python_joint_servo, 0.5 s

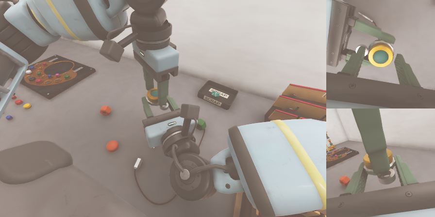R joints 141 0 -118 120 -12 -71 -57, 458 180 904, 66 75 0, 75 -66 1, 50. L joints 138 42 -78 114 107 -104 -137, 456 178 932, 1 0 -100, 52 85 0, 57. Torso joints 255. Base. Head 28 47. Camera 230 37 1155, 60 32 -73, 47 -88 0
right.servo_j([2.460, -0.004, -2.055, 2.102, -0.215, -1.248, -0.998])
right.gripper.move(0.050)
left.servo_j([2.417, 0.740, -1.361, 1.985, 1.859, -1.823, -2.395])
left.gripper.move(0.057)
torso.move(0.255)
base.move(0.000, 0.000, 0.000)
head.move(0.486, 0.818)

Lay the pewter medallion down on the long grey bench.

right.servo_j([2.468, -0.003, -2.049, 2.106, -0.209, -1.248, -1.001])
right.gripper.move(0.034)
left.servo_j([2.513, 0.751, -1.469, 1.984, 1.903, -1.756, -1.337])
torso.move(0.253)
